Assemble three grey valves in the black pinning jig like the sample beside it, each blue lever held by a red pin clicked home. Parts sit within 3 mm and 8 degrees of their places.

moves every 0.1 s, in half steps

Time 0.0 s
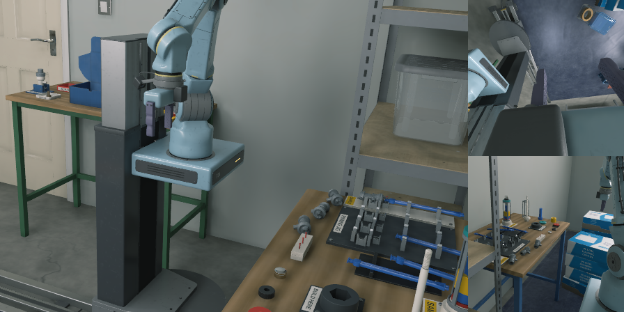C519 R469580542499600500465500406072e488501616

hold
R498500499
R496500501 B502500500
R492500504 B504500500
R490500505 B506500500
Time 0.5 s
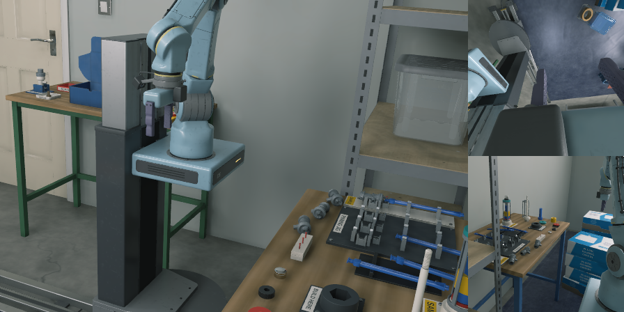C519 R469580542499600500465500406072e488501616

R485500506 B508500500
R481500506 B509500500
R479500508 B511500500
R476500509 B512500500
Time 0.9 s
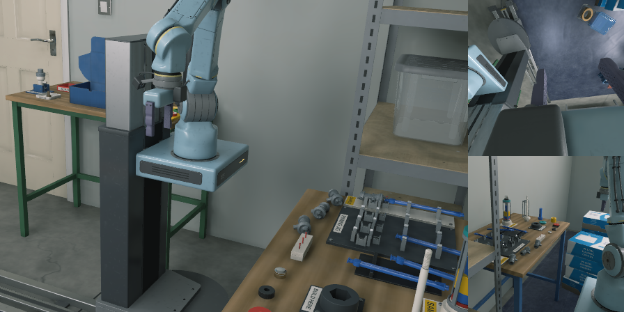C519 R469580542499600500465500406072e490500615

R476500509 B513500500
R473500510 B514500500
R472500510 B515500500
R472500510 B516500500
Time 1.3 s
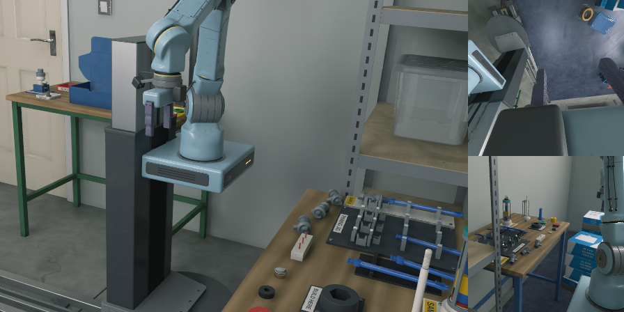C519 R469580542499600500465500406072e494500614

R469500511 B516500500
R469500511 B516500500
R471500511 B516500500
R472500510 B515500500
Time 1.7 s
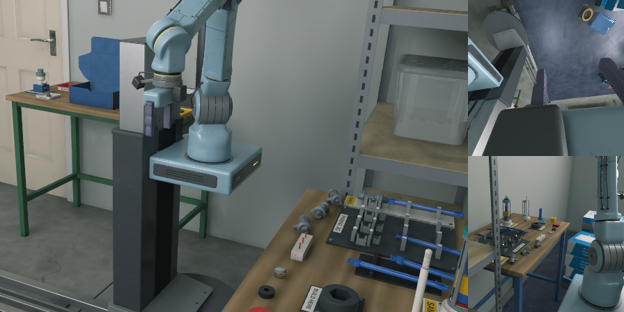C519 R469580542499600500465500406072e498499612

R472500510 B515500500
R473500510 B514500500
R476500509 B513500500
R479500508 B511500500
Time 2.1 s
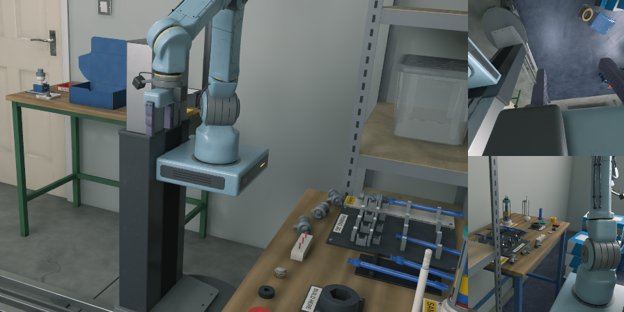C519 R469580542499600500465500406072e502499610

R481500506 B510500500
R484498505 B508500500
R488500504 B507500500
R491500503 B505500500
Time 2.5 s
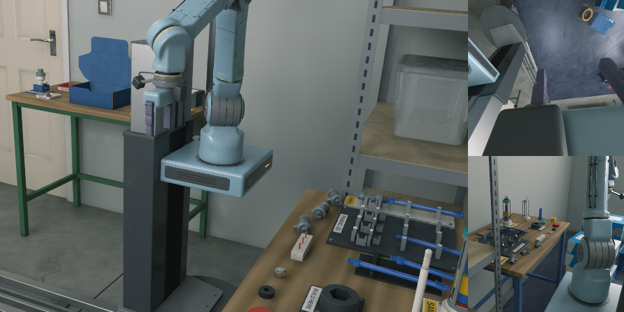C519 R469580542499600500465500406072e504499609

R495500503
B501500500
R497500501
hold
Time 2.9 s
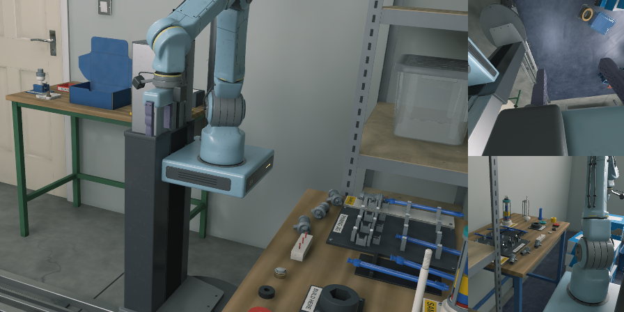C519 R469580542499600500465500406072e504499609

hold
R518508504
R540520507499498497500
R566534509499494496500
